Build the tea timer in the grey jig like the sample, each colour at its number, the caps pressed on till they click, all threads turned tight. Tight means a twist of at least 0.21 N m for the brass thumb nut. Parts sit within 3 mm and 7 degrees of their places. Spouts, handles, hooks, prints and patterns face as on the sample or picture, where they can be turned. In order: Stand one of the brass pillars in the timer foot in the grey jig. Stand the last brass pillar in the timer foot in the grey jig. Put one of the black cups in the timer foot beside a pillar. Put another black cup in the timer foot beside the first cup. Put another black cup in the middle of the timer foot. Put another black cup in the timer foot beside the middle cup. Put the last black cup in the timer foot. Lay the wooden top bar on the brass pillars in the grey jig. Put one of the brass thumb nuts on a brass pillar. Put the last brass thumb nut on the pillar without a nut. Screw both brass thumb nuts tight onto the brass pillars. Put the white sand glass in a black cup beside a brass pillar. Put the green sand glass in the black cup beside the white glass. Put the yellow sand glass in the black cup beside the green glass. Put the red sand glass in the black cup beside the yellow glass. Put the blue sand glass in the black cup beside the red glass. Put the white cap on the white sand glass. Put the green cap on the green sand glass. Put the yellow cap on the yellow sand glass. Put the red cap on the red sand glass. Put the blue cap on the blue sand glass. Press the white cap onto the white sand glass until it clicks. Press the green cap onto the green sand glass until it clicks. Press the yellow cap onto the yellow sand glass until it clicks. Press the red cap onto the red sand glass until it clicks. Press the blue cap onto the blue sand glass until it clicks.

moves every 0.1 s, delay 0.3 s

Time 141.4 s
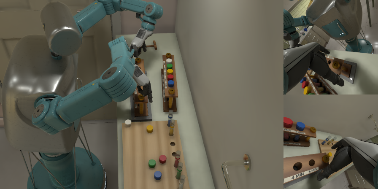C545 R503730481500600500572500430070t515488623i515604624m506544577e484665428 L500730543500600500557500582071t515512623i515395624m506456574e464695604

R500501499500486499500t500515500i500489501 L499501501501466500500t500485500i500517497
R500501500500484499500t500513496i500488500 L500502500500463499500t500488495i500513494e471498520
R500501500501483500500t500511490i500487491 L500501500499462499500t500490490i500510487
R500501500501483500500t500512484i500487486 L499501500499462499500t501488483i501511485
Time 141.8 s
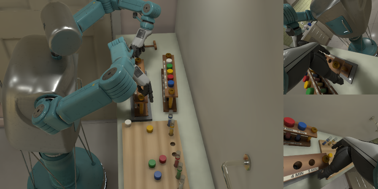C545 R503730481500600500576500435064t516493624i515602625m506544574e484665427 L500730543500600501540499592062t515506624i515401625m506456574e460694608

R500501499500483499500t500510486i501488484 L500502500500462499500t501490486i501510489
R501502499500482499500t500512491i501490490 L500501500500462499500t501488491i501510495
R501502500500482499500t501511496i501490495 L500501500499462499500t501489497i501508499e482494506
R500501500500483500500t500503500i499500500e498503484 L500501500499461499500t500494498i501505498m500500499
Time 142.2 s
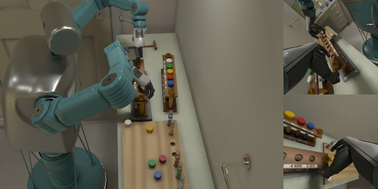C545 R503730480501600501589500455038t516510616i515583618m506544574e484666421 L500731543501600501487499599037t516490615i516420613m506456574e449694615

R500501500500483500500t501506498i501493497m500500498 L500501500499461500500t500501500i500502500m501500500
R500501499500483499500t500500499i500496500m501500500 L500501500499462499500t500501500i500501500m500500501
R501501499500483499500i501495500 L500501500499462499500t500500501m500500501
R501501499500483499500t500500501i500499501m500500501 L500502500499461499500t500496500
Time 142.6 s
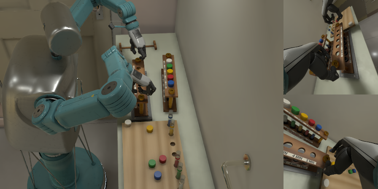C545 R503731480501600501598499479020t517523607i517572608m506544574e484668414 L500731543502600502436500577019t517477606i517430608m506456574e441692618

R500501500500483500500t501504499i501496498m500500499 L500501500499461499500t500495498i501506498m500500498
R500501500501483500500t501510498i502490496m500500497 L500501500499461499500t500498500i500501500m500500499e523478480
R501501499501482499500t501500500i500499500m500500501 L501501500499461499500t500497499i500503499
R500502499500483499500t500498501i499504502 L501501500499462498500t500500501i499497501m500500501
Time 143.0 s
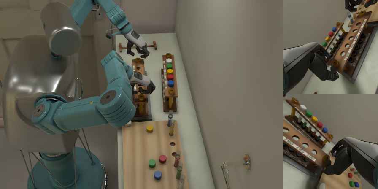C545 R503731480503600501600497505018t517523606i517569608m507543574e483670406 L500732543502600502405502532018t517477607i517431608m506457575e443687616

R500502500500484500500 L500502500499466499500e524480472
R501501500500485500500e496507485 L500502500499472499500
R501500499500487499500 L500502500500483499500i500499500
R500501500500491499500 L500505500
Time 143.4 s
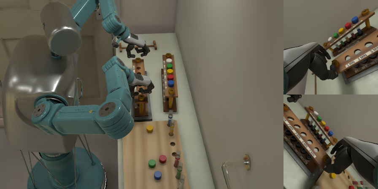C545 R503732480503600502595496530012t518527606i518565607m507543574e482674399 L500732543503600502403504476013t517473606i517434607m506457574e454679607

R499503501500495500500 L500508500
R500505500 L500509500
R500508500 L499506500
R500509500
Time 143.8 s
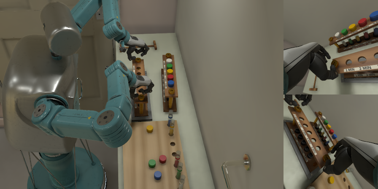C545 R504732480504600502588496547016t517525606i517569608m506543575e481677394 L500733543504600502413505451015t517474607i517431608m506457574e459675600

R500506500 L500501500
hold
hold
hold
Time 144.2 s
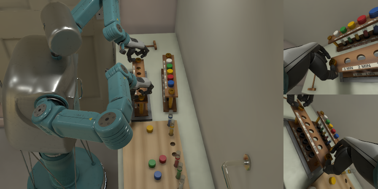C545 R504735480504600502587496548016t517525606i517569608m506543575e481679394 L500736543504600502413504451015t517474607i517431607m506457574e460676600

R500501500t500505500i500495500 Lt501495500i501505500
R500502500 L500501499499500501500
Ri501495500
R500501500t500499499i500499499m500500499 Lt501500499i500501499
R500504500t501506497i502492496m500500497 L501504500t501493496i501508496m500500498
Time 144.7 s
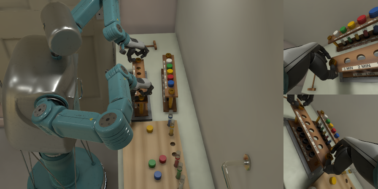C545 R504736480504600502587496548013t517527606i517567608m506543575e482679394 L500736543504600502413504452013t517473607i518433608m506457574e460676600

R500507500t501513494i502486492 L501507500t502486493i502514493m500500497
R499510500t501517493i503484492m500500497 L500509500t502483492i503516492m500500497
R500512500499502500500m500500497 L500511500500502500500t502483493m500500497
R500513500499516501500m500500497e507494518 L501512500500516501500i503516493m500500497
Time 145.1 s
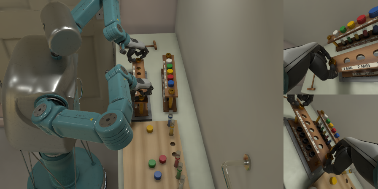C545 R504737480504600502587495548012t517527606i518565607m506544573e482680394 L500737543503600502413504451012t517472606i518435607m506457573e460676600

R500512500499531502500t502515494m500500497 L501512500500532502500m500500497
R500512500499540502500t503516494m500500497 L502512500500541502500m500500497
R500512500500542501500 L502511500501542502500
R500512499499542501500i503482492m500500497e510493548 L501511499501543501500i503517492m500500497
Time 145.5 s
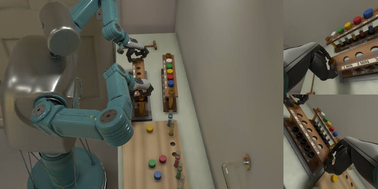C545 R503737480505600502594494535012t515528605i517566607m506544569e483678396 L500737543505600501407505465012t517472605i517434607m506456569e458678603

R500512499499539501500e507494545 L501511499501540501500e474520517
R500511499499526501500m500500497 L501511498500526501500m500500497
R500511497 L500510497500511501500
hold
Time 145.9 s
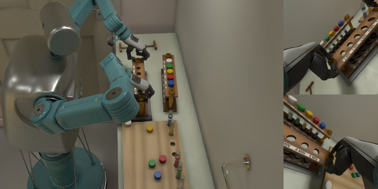C545 R503737480505600500597495478012t512529604i517567607m507544566e487673414 L500737543505600499403505523012t520472605i517434606m506456566e445688615

Rm500501499 Lt498482493i503516493m500499498
hold
hold
R500503498t504508498i502490497 L500502498t499491497i502509497
R500497498499499501500t499500500i500499500m500499500 L500496498501499502500t500501500i500501500m500501501
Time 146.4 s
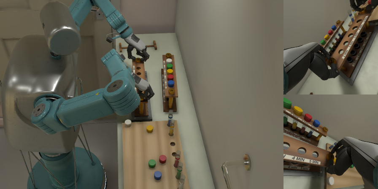C545 R503737480505600499593495463012t511529604i517567606m507544563e487672420 L501737543505600498407505537013t521472605i518434606m506456563e441690618

R501495498500488501500t499499500i500501500 L499495497501487501500i500499500
R501495499500475500500 L499495498501474500500t500501500
R501497499500468500500 L499497498501468500500t500501500m500500501
R501500500500466500500t503499500m500500505e494509463 L500499500500466500500t498501500i500498500m500500505e524476478
